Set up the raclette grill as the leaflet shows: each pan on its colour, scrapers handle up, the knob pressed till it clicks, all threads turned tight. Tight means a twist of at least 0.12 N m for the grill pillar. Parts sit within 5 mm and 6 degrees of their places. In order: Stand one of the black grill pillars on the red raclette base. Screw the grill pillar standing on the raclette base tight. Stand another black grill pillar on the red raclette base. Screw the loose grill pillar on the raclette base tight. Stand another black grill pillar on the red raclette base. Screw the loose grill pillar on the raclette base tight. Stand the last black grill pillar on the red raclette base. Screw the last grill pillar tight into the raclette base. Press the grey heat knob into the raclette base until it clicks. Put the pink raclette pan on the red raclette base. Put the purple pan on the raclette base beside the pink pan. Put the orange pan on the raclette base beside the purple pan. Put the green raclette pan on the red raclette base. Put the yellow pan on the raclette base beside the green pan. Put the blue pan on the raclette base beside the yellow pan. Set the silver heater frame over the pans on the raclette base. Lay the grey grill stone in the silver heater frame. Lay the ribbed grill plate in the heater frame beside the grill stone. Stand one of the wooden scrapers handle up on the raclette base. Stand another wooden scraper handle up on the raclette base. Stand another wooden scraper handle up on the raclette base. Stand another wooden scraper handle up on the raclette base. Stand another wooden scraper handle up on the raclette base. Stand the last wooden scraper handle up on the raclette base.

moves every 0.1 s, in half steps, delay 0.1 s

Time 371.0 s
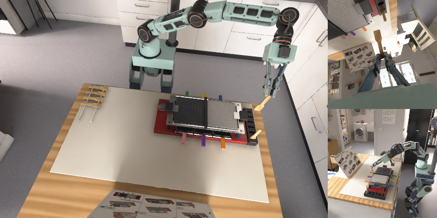C555 R610646368484563424598500480013e545621462

R544596488489490501500
R520620492496494501500
R504624495
R497612497
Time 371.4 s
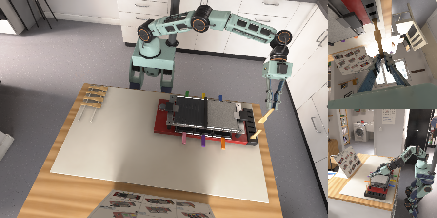C555 R620668366488557419599501486013e549626463

R496582501
R497550501501500498500
R497522501
hold
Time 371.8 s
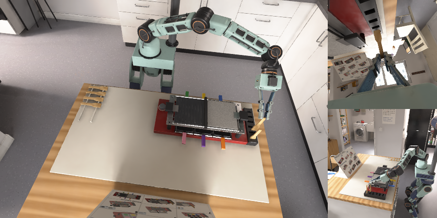C555 R619684366489557419599500486013e550628462

hold
hold
hold
R501506498
R499512496
